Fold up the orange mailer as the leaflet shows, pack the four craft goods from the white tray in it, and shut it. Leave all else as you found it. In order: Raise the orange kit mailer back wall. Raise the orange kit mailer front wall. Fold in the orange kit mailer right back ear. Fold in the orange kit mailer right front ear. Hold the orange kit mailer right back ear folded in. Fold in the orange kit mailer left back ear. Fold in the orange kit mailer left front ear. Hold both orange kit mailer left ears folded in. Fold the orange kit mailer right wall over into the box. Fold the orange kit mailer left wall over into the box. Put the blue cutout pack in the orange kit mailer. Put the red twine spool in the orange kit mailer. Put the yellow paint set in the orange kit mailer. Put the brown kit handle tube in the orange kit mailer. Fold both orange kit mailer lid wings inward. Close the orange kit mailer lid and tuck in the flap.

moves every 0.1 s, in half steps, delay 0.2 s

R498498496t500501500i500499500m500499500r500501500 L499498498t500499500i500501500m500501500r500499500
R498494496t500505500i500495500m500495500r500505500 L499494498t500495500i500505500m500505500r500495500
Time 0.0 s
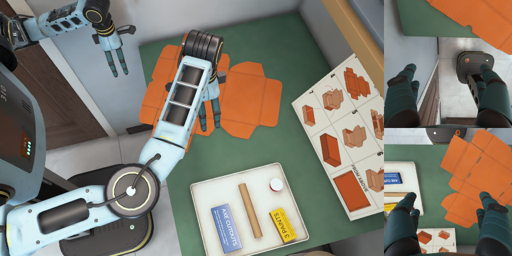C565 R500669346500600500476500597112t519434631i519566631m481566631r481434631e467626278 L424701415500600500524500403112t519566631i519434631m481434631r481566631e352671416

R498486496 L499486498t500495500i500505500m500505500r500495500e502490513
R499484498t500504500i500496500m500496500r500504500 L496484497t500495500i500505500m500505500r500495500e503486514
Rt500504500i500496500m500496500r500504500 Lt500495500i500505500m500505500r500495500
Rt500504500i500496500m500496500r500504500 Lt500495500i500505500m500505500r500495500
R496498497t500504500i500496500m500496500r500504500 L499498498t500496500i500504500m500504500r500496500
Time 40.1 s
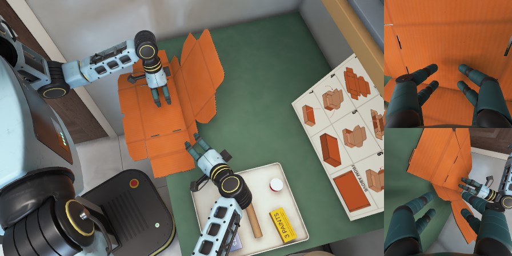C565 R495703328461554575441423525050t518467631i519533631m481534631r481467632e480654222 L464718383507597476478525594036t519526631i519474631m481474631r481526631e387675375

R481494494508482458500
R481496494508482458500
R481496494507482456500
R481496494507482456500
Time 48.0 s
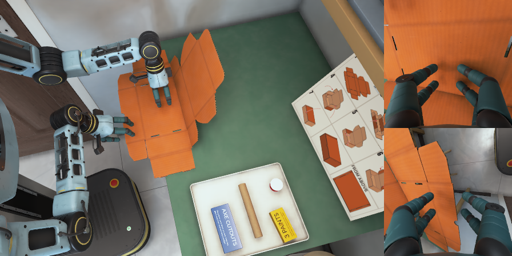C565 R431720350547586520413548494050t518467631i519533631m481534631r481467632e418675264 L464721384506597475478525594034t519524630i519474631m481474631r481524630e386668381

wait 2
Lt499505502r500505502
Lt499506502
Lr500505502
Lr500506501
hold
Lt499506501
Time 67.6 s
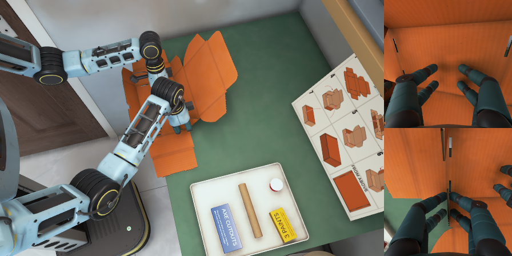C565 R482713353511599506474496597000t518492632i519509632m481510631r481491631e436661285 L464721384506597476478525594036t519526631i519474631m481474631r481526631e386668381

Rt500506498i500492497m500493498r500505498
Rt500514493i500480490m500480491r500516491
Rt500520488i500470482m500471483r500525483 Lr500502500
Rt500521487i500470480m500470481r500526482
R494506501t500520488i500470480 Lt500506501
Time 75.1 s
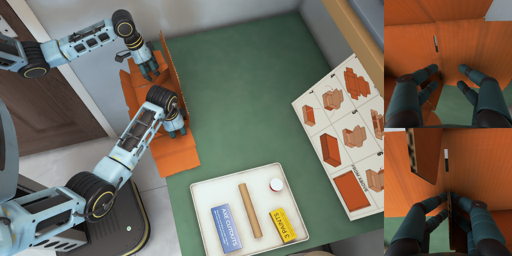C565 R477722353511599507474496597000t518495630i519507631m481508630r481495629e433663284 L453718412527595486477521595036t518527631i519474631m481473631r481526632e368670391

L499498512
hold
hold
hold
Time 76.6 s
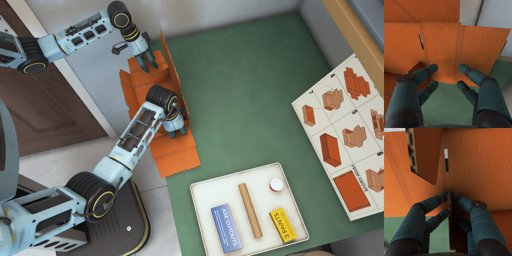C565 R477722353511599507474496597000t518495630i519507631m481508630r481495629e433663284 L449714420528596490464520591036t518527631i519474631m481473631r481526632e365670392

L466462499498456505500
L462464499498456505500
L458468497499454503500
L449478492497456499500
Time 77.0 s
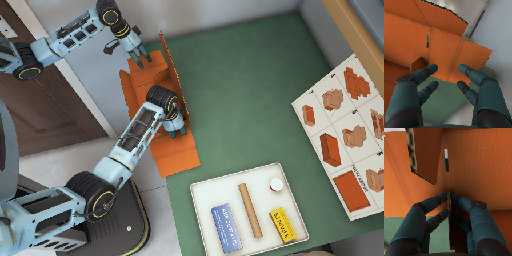C565 R477722353511599507474496597000t518495630i519507631m481508630r481495629e433663284 L443709420527596496445519581036t518527631i519474631m481473631r481526632e362672390

L440492488497456495500
L431504483496458491500
L424514482496458488500e428512424
L420520480497458486500
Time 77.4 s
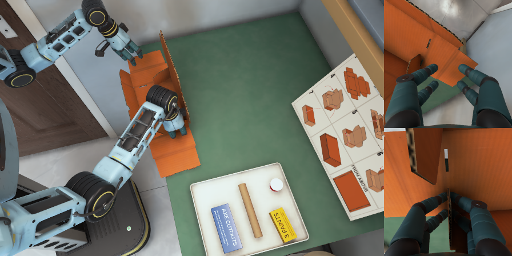C565 R477722353511599507474496597000t518495630i519507631m481508630r481495629e433663284 L433705419530595503424522562036t518527631i519474631m481473631r481526632e353675382

L419524481497458486500
L422530479498460487500
L428538482498464487500
L451554487498474492500
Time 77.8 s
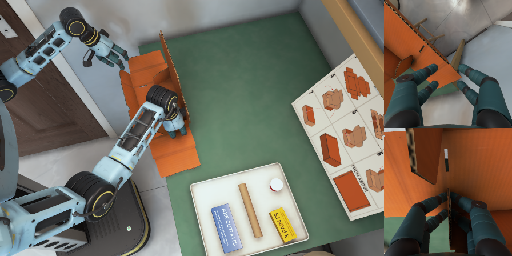C565 R477722353511599507474496597000t518495630i519507631m481508630r481495629e433663284 L420709416537593509414530541036t518527631i519474631m481473631r481526632e340675367

L478562496498488496500
L516542510497508499500
L548512520496526497500
L565488523498538496500e543510568
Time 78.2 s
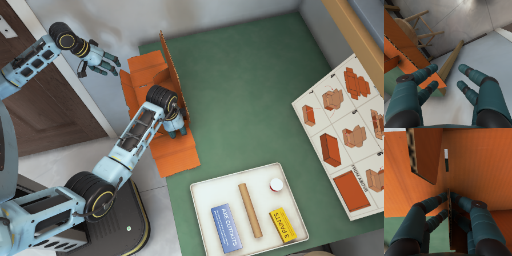C565 R477722353511599507474496597000t518495630i519507631m481508630r481495629e433663284 L414717415539591511411534532036t518527631i519474631m481473631r481526632e334674360

L567480518501542497500
L563480504505544497500
L557482494508546498500
L554484486509546496500
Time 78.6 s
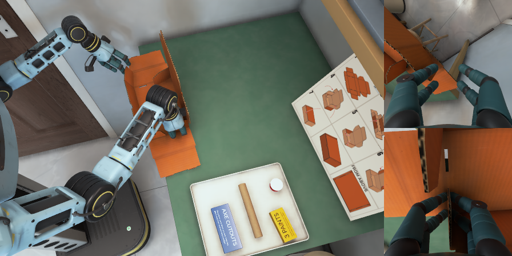C565 R477722353511599507474496597000t518495630i519507631m481508630r481495629e433663284 L424716418542591502420535549036t518527631i519475631m481473631r481526632e340675369

L552488483511546495500i500498500
L548490476512544496500
L543490469513544495500i500497500
L540490464515542495500i500496500
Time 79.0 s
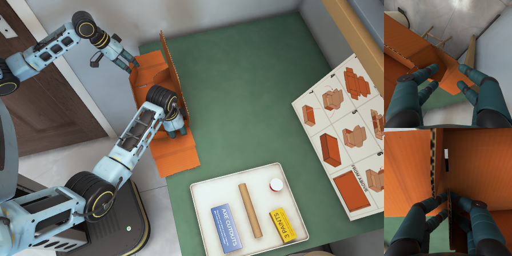C565 R477722353511599507474496597000t518495630i519507631m481508630r481495629e433663284 L433714416543590496437534570034t518527631i519476631m481473631r481526632e344674378

L536492460516542496500i500495501
L533496454519542497500i500493501m500501500e507500510
L528498448521540498500i500490503e504500503
L519504444521534498500i500489502m500501500e496502496
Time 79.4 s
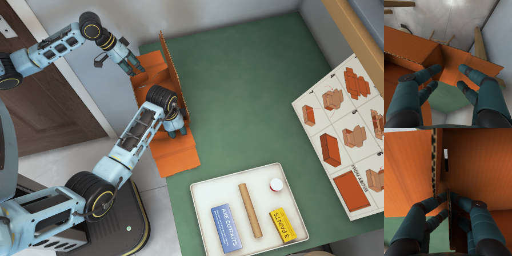C565 R477722353511599507474496597000t518495630i519507630m481508630r481495629e433663284 L440712409544590493461527588031t518527631i519480629m481473631r481526632e347674383

L507508443520526499500i500491502e487502488
L494514443516514501500
L486518445512504501500
L486514458i500499500
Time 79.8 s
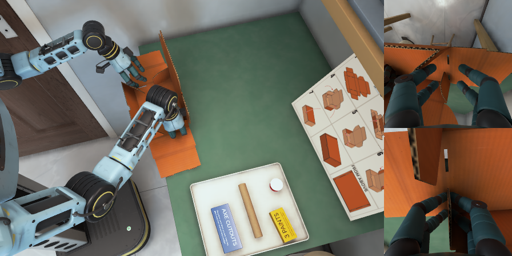C565 R477722353511599507474496597000t518495630i519507630m481508630r481495629e433663284 L441713400543590496476516596041t518527631i519470632m481474631r481526632e345674381

Li500501499
L497502490
Li500502499
Li500502500
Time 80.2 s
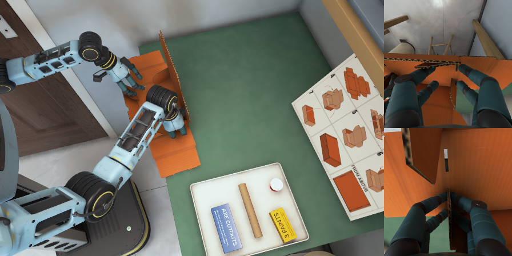C565 R477722353511599507474496597000t518495630i519507630m481508630r481495629e433663284 L439715395543590498476513596040t518527631i519470631m481474631r481526632e342674378

L502500504i500502500
L513490525496502500500i500502500
L521480550493504499500i500502500
L518478572492504497500i500502500
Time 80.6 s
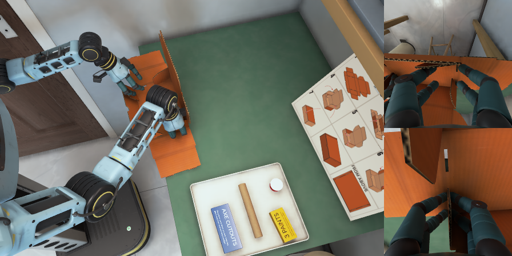C565 R477722353511599507474496597000t518495630i519507631m481508630r481495629e433663284 L440715395543590498476514596039t518527631i519472631m481474631r481526632e342674378

L506482582494504496500i500502500
L488488582497502499500i500501500e505488536
L476492577500500500500e494488528
L478496554
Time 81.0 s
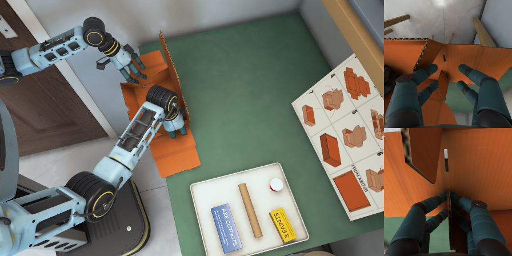C565 R477722353511599507474496597000t518495630i519507630m481508630r481495629e433663284 L442712407544590493478518596036t518527631i519474631m481474631r481526632e346673385

hold
hold
hold
hold
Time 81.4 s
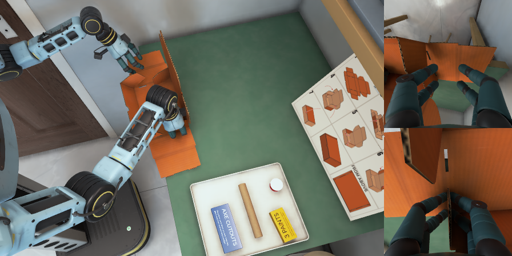C565 R477722353511599507474496597000t518495630i519507630m481508630r481495629e433663284 L439711416544590493478518596036t518527631i519474631m481474631r481526632e345671389

hold
L504462503501500502500t500506500i500493500m500493500r500507500
L509430504500500504500
L521428489500498518500
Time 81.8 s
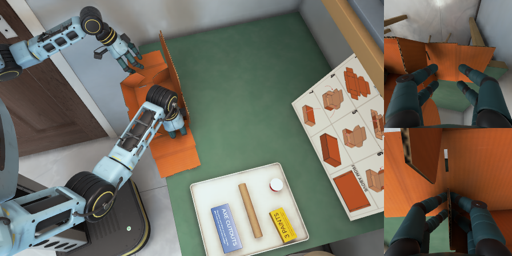C565 R477722353511599507474496597000t518495630i519507630m481508630r481495629e433663284 L439710416544590494478518596039t518528632i519473631m481473631r481527632e346671389

L537450470501498533500
L546474454500498545500
L550486448500498549500e619488514
L548492444500496549500
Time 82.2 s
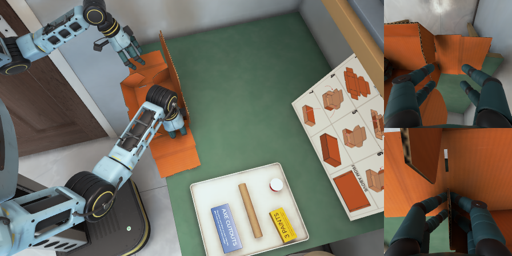C565 R477722353511599507474496597000t518495630i519507630m481508630r481495629e433663284 L442701413533594494475515596049t518532631i519468631m481467631r481532632e352670393

L546494445501498547500
L534496461501498533500
hold
hold
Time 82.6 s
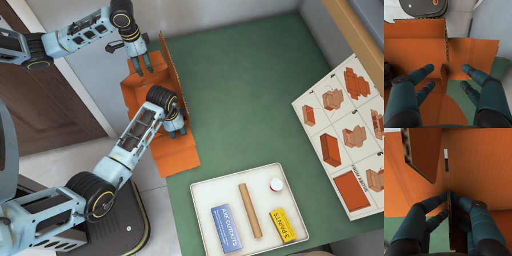C565 R477722353511599507474496597000t518495630i519507630m481508630r481495629e433663284 L449700405506600495471507595049t518532631i519467631m481467631r481533632e372667395

hold
hold
L500526496499500503500t500499500i500501500m500501500r500498500
L499552494498500505500t500495499i500507499m500506499r500493498
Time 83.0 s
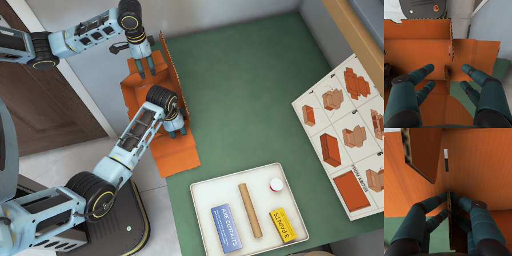C565 R477722353511599507474496597000t518495630i519507630m481508630r481495629e433663284 L450700403502600495470505595049t518532631i519467631m481467631r481533632e377666394

L500574491497498508500t500499500i500501500m500501500r500499500
L498574492497498508500
L498554492i500498500m500499500r500502500
Lr500501500
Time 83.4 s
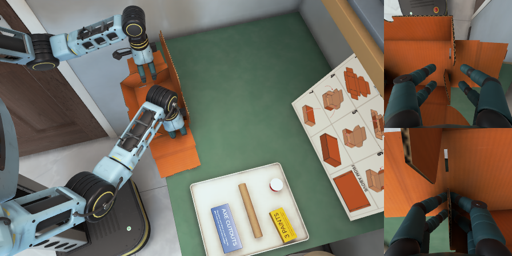C565 R477722353511599507474496597000t518495630i519507630m481508630r481495629e433663284 L450710402497600493469505595045t518531631i519470631m481469631r481530631e378667393

hold
hold
hold
Lt500494499i500505500m500504500r500495500
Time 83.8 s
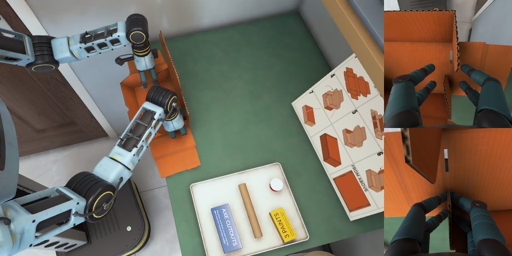C565 R477722353511599507474496597000t518495630i519507630m481508630r481495629e433663284 L450713402497600493469505595046t518531631i519469631m481469631r481531631e377667392

hold
Lt500495500i500505500m500504500r500495500
Lt500496500i500505500m500504500r500495500
Lt500496500i500505500m500504500r500495500
Lt500495500i500505500m500504500r500495500
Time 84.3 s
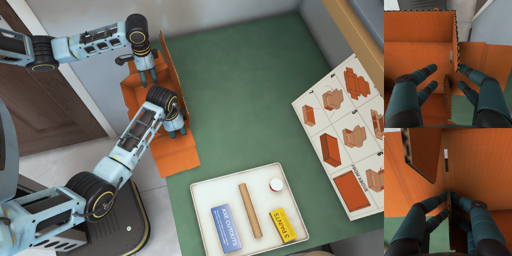C565 R477722353511599507474496597000t518495630i519507630m481508630r481495629e433663284 L450713402497600493469505595035t519525631i519474631m481473631r481526631e377667392

Lt500496500i500505500m500504500r500495500
Lt500496500i500505500m500504500r500495500
Lt500495500i500505500m500504500r500495500
Li500505500m500504500r500495500
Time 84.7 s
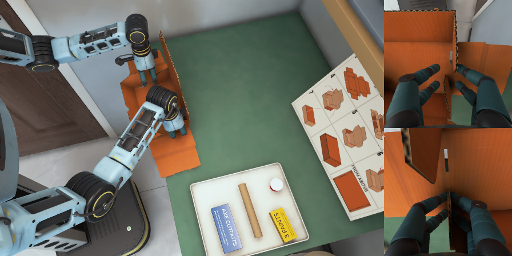C565 R477722353511599507474496597000t518495630i519507630m481508630r481495629e433663284 L450713402497600493469505595024t518520631i519479631m481477631r481520631e377667392

Lt500495500i500505500m500504500r500495500
Lt500495500i500505500m500504500r500495500
Lt500495500i500505500m500504500r500495500
Lt500495500i500505500m500504500r500495500
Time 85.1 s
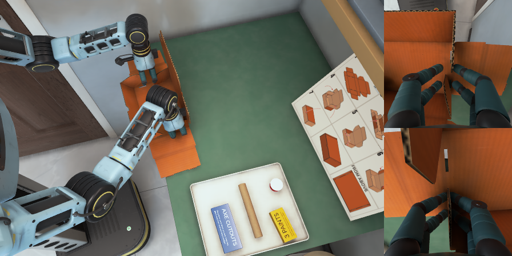C565 R477722353511599507474496597000t518495630i519507630m481508630r481495629e433663284 L450713402497600493469505595015t518515631i519484631m481482631r481515631e377667392

Lt500495500i500505500m500504500r500495500
Lt500495500i500505500m500504500r500495500
Lt500495500i500505500m500504500r500495500
Lt500499500i500501500m500500501r500498500
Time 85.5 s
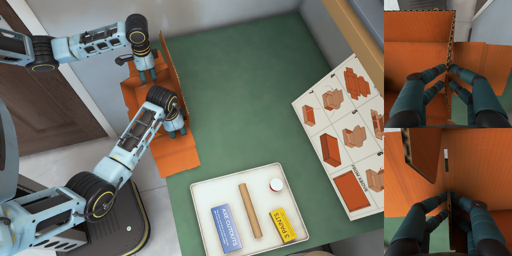C565 R477722353511599507474496597000t518495630i519507630m481508630r481495629e433663284 L450713402497600493469505595002t518509631i519491631m481486631r481509631e377667392

Lt500496498i500507497m500505498r500495497
Lt500492495i500513493m500511495r500489494
Lt500489494i500517491m500515493r500486492
hold
Lr500489494
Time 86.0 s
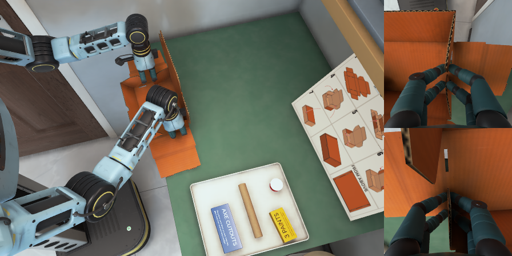C565 R477722353511599507474496597000t518495630i519507630m481508630r481495629e433663284 L450713402497600493469505595000t518507631i519492631m481489630r481504630e377667392

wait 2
Rt500510495i500484492m500485493r500514493 L507510505
Rt500499500i500499500m500499500r500499500 L512520510
Rt500498500i500502500m500502500r500498500 L515530512
R498512496t500496500i500504500m500504500r500496500 L515538512
R496486496t500495500i500505500m500504499r500496499 L512544510502500499500
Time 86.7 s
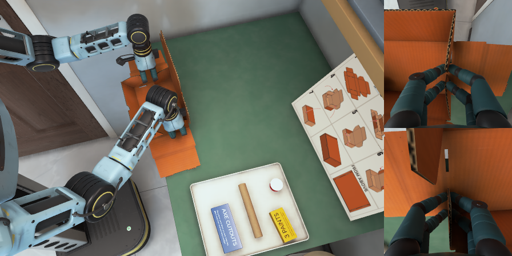C565 R477722353511599507474496597000t518494630i519508631m481509630r481494630e433663284 L451714402497600493469506595000t518506630i519493631m481489630r481503629e378667392

R493454495t500495501r500497500 L507546505r500491496
R491424496t500496501m500501500r500499500 L504546503503500496500
R491408496m500499500r500499500 L500542500504500491500
R491406496t500498501m500500501r500498501 L497532499508500480500
